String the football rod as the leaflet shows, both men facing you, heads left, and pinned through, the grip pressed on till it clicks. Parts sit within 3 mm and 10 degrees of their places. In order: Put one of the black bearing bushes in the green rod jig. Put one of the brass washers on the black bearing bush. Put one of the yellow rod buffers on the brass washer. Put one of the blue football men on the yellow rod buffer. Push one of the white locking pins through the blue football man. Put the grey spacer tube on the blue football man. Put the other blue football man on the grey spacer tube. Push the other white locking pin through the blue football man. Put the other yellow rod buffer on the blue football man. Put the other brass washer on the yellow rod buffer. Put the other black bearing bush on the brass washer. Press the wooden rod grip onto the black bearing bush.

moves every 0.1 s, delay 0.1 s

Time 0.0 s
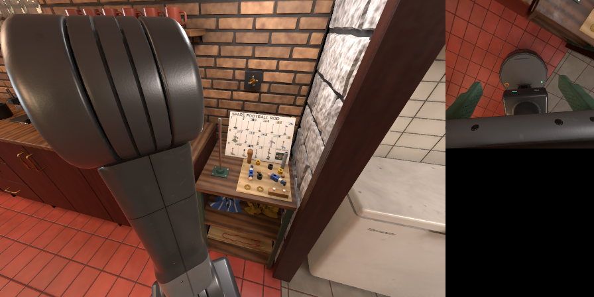C535 R451571374500600500595500531110e481510286

hold
B505498500
B517492500
B531486500
B540482501
B540482501
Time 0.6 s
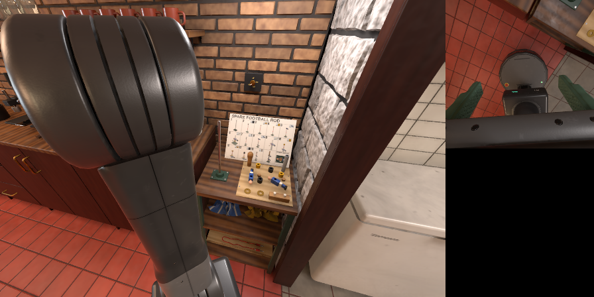C535 R451571374500600500595500531110e481510285

B531485501
B516492500
R500498495
hold
hold
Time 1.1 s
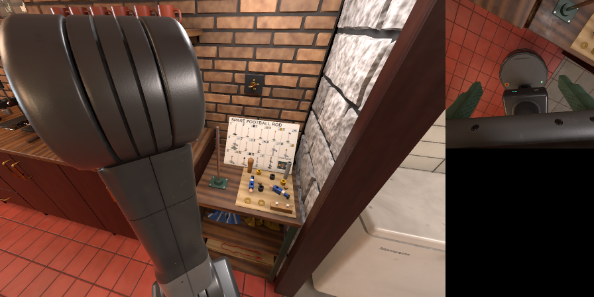C535 R452571373500600500595500531110e481510286

hold
hold
hold
hold
R511500500500502500500
R524500500501504500500
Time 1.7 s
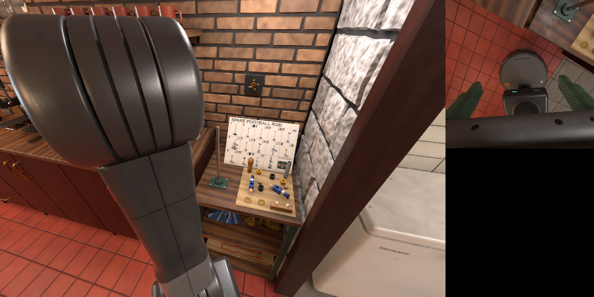C535 R451571374500600500595500531110e481510286

R539500501502506500500
R550500501502508500500
R556501502502510500500
R557501502502510500500
R557501502502509499500
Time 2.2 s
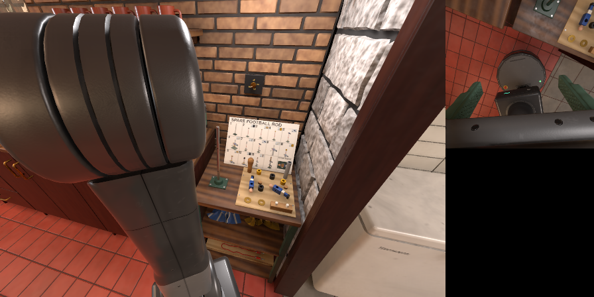C535 R473572375500600502598500519110e483510281

R557501502502509499500
R557501502501510499500
R557501501501510499500
R557501502502510499500
R557500502502510499500
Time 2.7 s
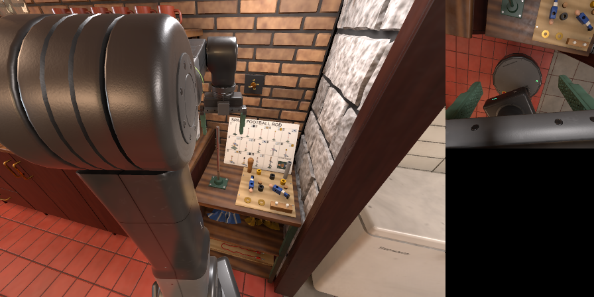C535 R503573376500600505600500502110e482510283

R557501502502509499500
R557501502502509499500
R556501502502510499500
R554501502502509499500
R543501501501507499500
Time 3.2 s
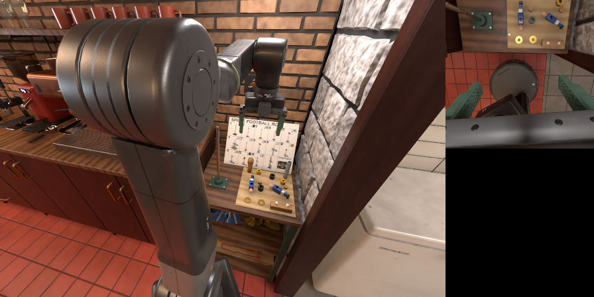C535 R534573377501600509599500484110e485510292

R530500501501505499500
R515499501501503499500
R504499500
hold
hold
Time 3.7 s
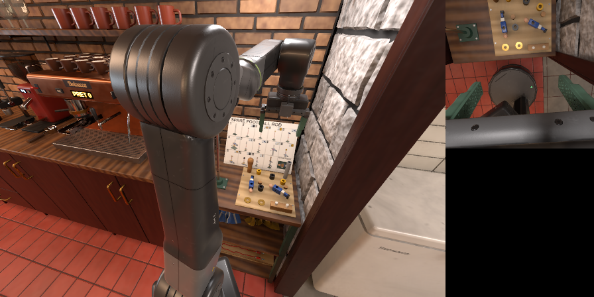C535 R548573377502599511597500476110e489511298

hold
hold
hold
R498499499
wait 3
R499501499
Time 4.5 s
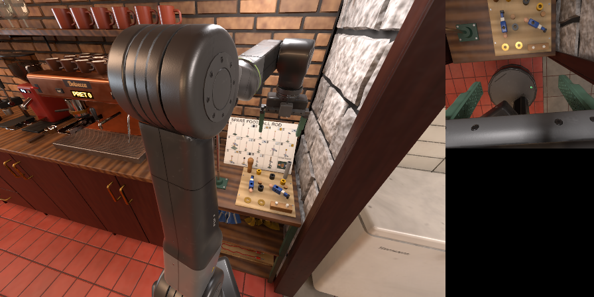C535 R547573377503599511597500476110e489511298

R499505499e500505501
R499510500e501512501
R499515500e501517501
R499520499e500519501
R499524499e500520501
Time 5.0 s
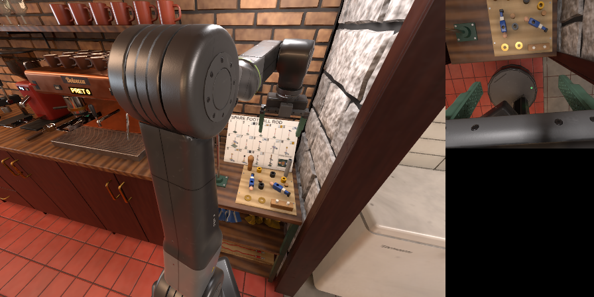C535 R547574377503599510597500476110e489510298

R499524499e501521501
R499523500e500521501
R499521500500500500500e500521501
R499519499e500521501
R499519499e500521500
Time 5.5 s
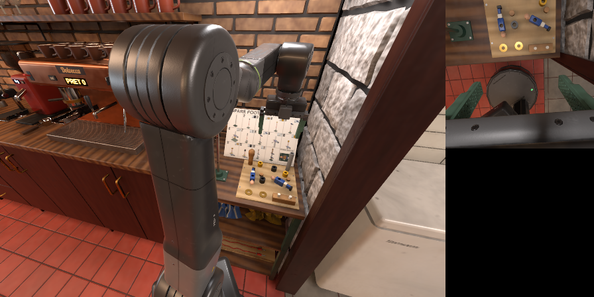C535 R547575377503599510597500476110e489510298

R499520499e500521500
R499521500e500521500
R500520500e500521500
R500519499e500521500
R499520499e500521500
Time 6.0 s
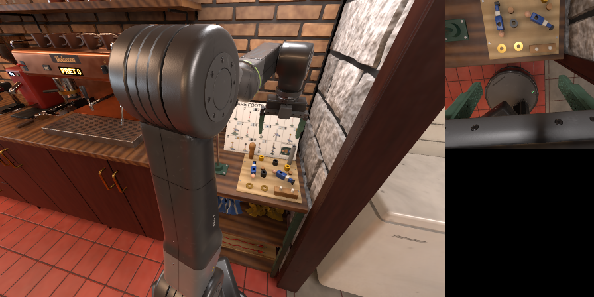C535 R548575377503599510597500476110e489510298

R499521499e500521500
R499520500e500521500
R499520500e500521500
R499520500e500521500
R499521499e500521500
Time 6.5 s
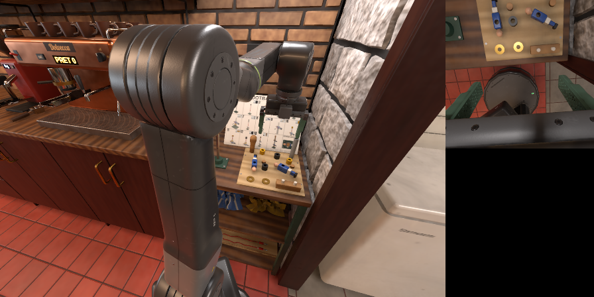C535 R547575377503599510597500476110e489510298

R499520499e500521500
R499516499e500521500
R499510500e500517500
R499505500e500509500
R499501499
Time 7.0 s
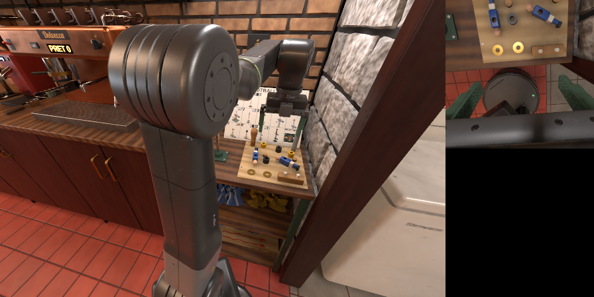C535 R547573377503599510597500476110e489511298

hold
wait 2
R504507507502499500495
R508515516505497500484
R513526526509494499500
R517532533512492499479
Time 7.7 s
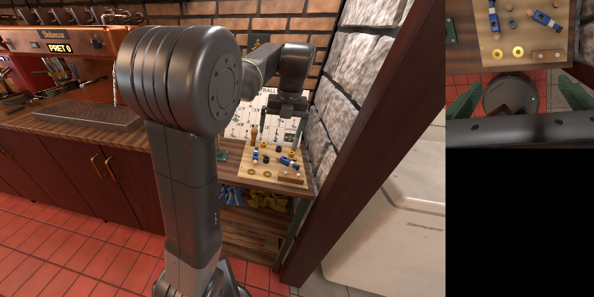C535 R549576381502599514598501478104e490512300

R519536537514492499500
R520537539514492499489
R520536539514491499500
R520536539515491499489
R520536538515492499500
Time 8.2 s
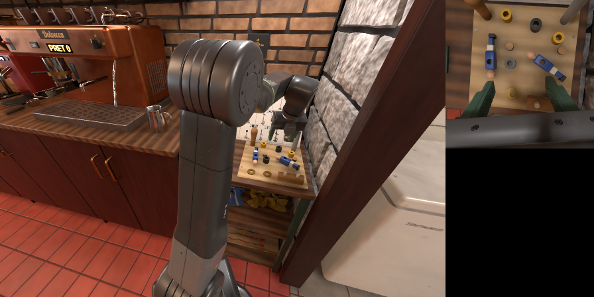C535 R559595400499593536600503494072e500515312

R519536538514492499489
R519535538514492499500
R518533536514492499495
R515526528511494499500
R510517519508495499500
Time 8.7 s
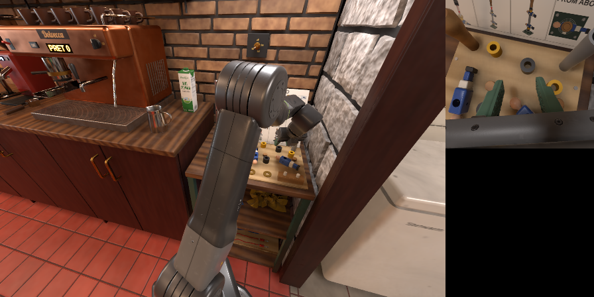C535 R570615420493581558599502510045e514525328

R504508509505497499500
R501502503
hold
hold
R498507503
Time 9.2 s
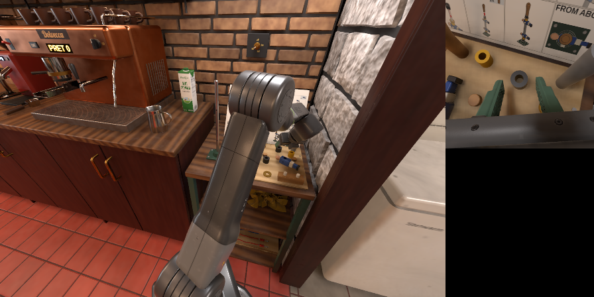C535 R573620426491577563599500515045e518529332

R497514506
R497517509
R498515509
R498514507
R498510505
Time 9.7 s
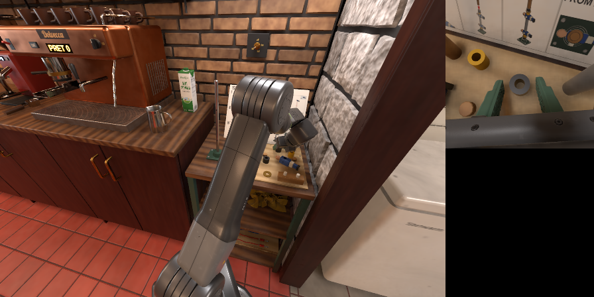C535 R572627430491577563599500514045e520532336

R499505503
hold
R499499499
R499499499500500500460
R499499499500500500460
R499499499500500500460
hold
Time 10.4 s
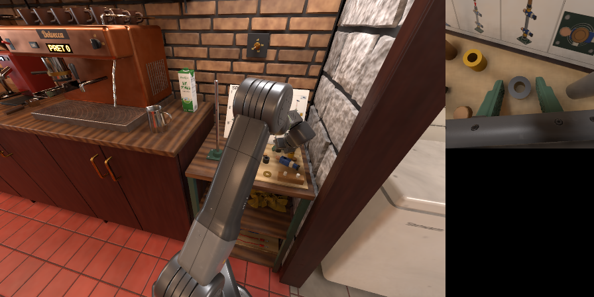C535 R572630431491577563599500514045e521533338

R500499499501500500465
hold
hold
hold
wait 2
R499489499
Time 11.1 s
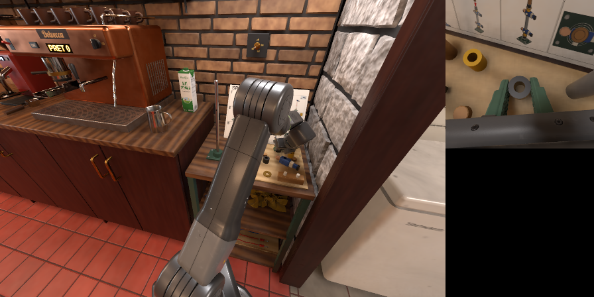C535 R572630431491576564599500514029e521533338

R497477499
R490464499
R482456498
R474453497500499500500
R469454496499498500500
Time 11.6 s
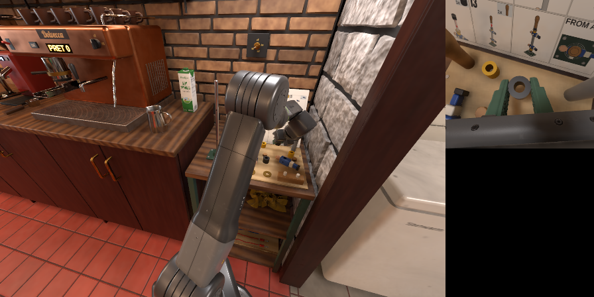C535 R568616431491576564599500514029e515528333

R467456496
R466457496500498500500
R466457496
R466456496500498501500
R466456496
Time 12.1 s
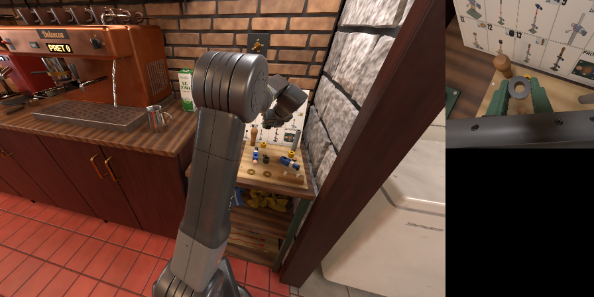C535 R551592429489577563599500517029e502519321

R467456496500498500500
R466456496
R466456496500498500500
R466457495500498500500
R466457496500498500500
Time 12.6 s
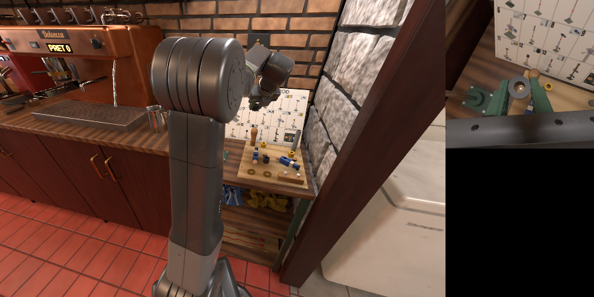C535 R533569427487577563598500520029e492514311

R466456496
R466456496500498500500
R465457496
R463460496500498501500
R458469495
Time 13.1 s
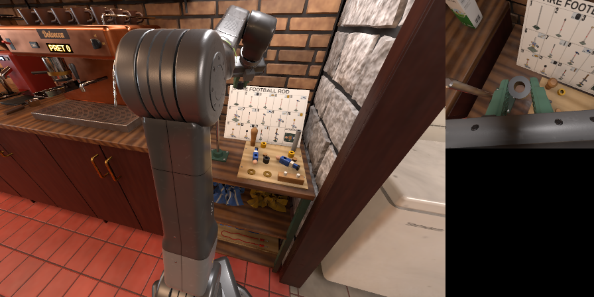C535 R514546426486577562597500523029e487512304

R455480495501498500500
R462490495501498500500
R473498496
R486501498
R495500499
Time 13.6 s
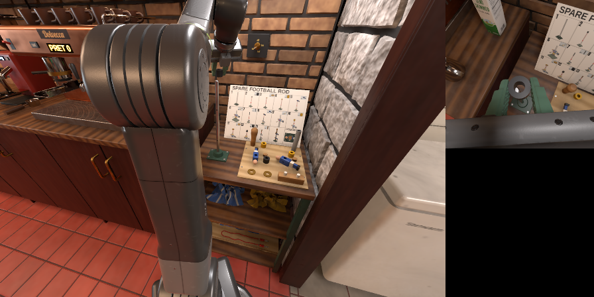C535 R495536424484577562597500525029e483511299

hold
hold
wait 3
R501500499
hold
R500499499
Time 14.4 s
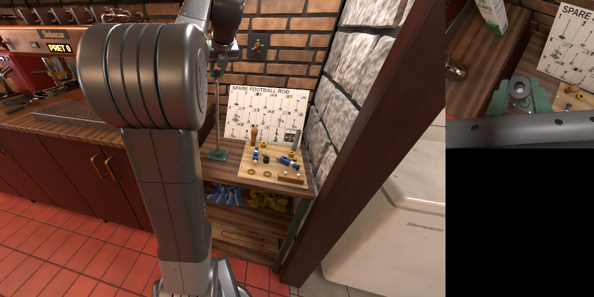C535 R494537423483577562597500525029e483511298

hold
R499500499
R499505499
R500511499499500500500
R500515499
R500519500
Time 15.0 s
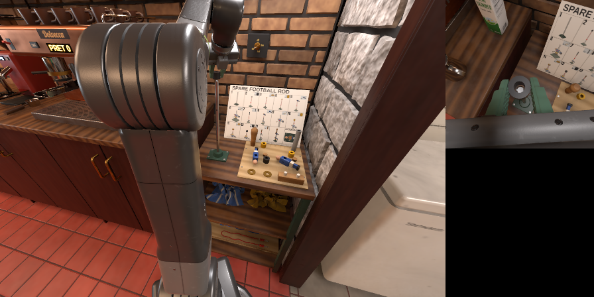C535 R494539423483577562597500525029e483511298

R499530499
R499542499
R500550499
R500552499
R500553499
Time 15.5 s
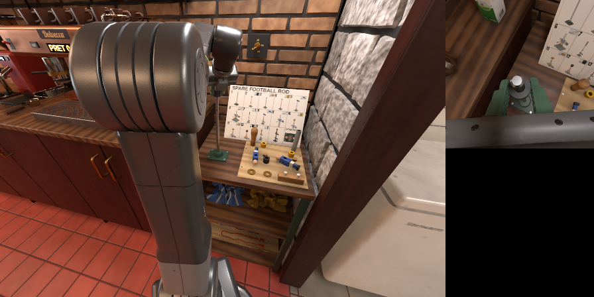C535 R494558423483577561597501526029e483511297

R500553499500500499500
R500553499
R499553499
R500553499
R500553499
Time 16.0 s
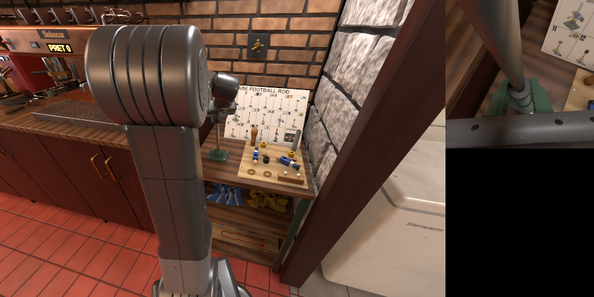C535 R494587423484577561597500526029e483511301

R500553499
R500552499
R500549499
R500542499
R500530499
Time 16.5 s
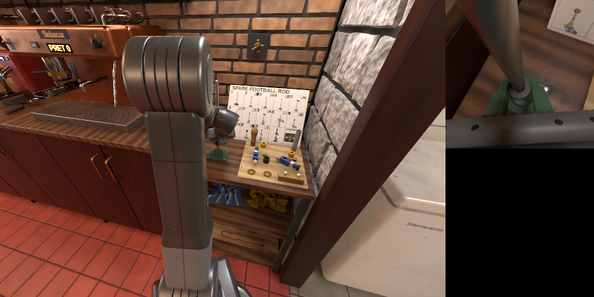C535 R494615423484577561597500526029e484514314

R500517499
R500507499
hold
hold
R500500499500500500513
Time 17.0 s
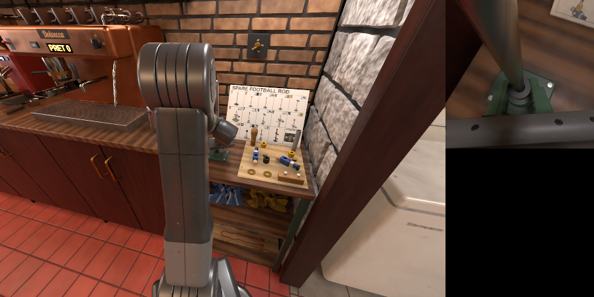C535 R494624423484577562597500525029e484516320

hold
hold
hold
hold
hold
hold
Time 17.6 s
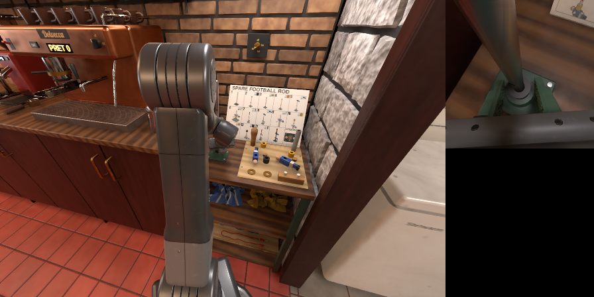C535 R494624423484577562597500525042e484516320

hold
R502498490
R506496480
R514493470
R522493464500500500504
R533495464
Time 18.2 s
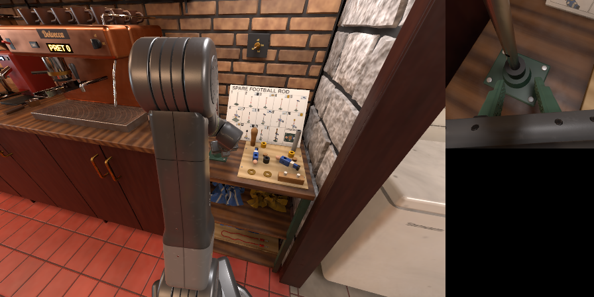C535 R498623414484577562597500526042e485514314

R540496466500500500506
R544497468
R544497468
R543497468
R540497470500500500504
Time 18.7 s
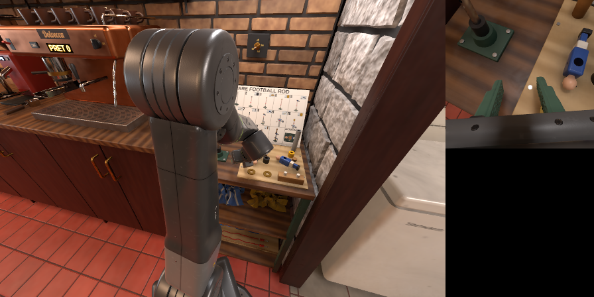C535 R520621396483577562597500526048e490512303

R532498476
R523499484
R511499492
hold
hold
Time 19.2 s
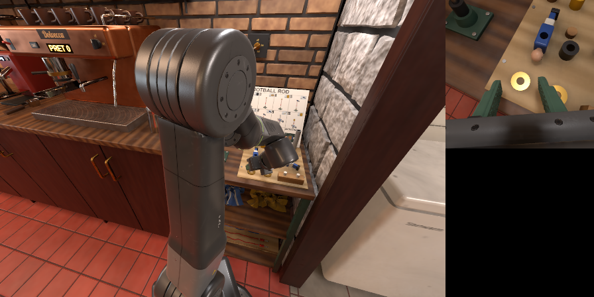C535 R533620387483576562597500526052e493512301

hold
R500500500
hold
R499504502
R498510505
R497515508
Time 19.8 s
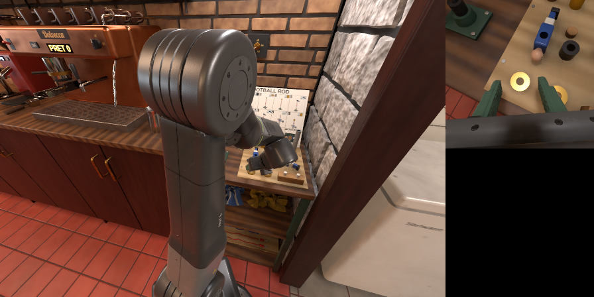C535 R533621388483577562597500525052e494512301

R496516509
R496515509
R497513507
R499509504
R499504501
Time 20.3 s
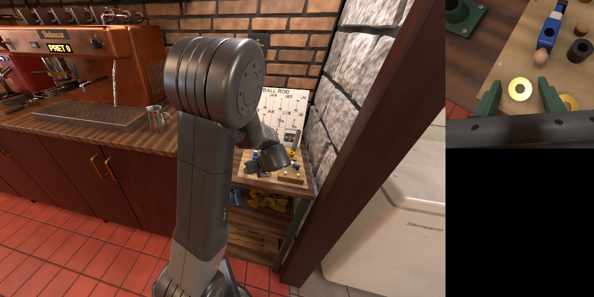C535 R531629392483577562597500525052e498514309

R499501500
hold
R499500500500500500460
R499500500500500500460
R499500500500500500460
hold
R499500500500500500460
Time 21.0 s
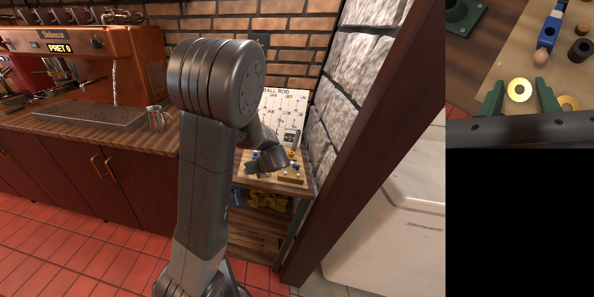C535 R531630392484577562597500525034e498514310

R499500499500500500490
R499500499500500500490
R499500500500500500490
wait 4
R499491500
R499479500
R496465502
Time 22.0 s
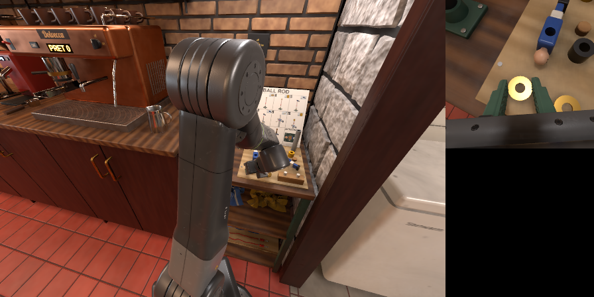C535 R531629392484577562597500525033e498514309

R492455506
R487451509
R485450511
R484450513
R483451513
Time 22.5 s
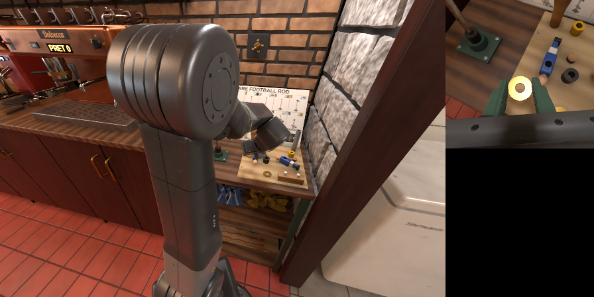C535 R527606396484577562597500525033e488511296

R483451513
R483451513
R484451513
R484451513
R484451513
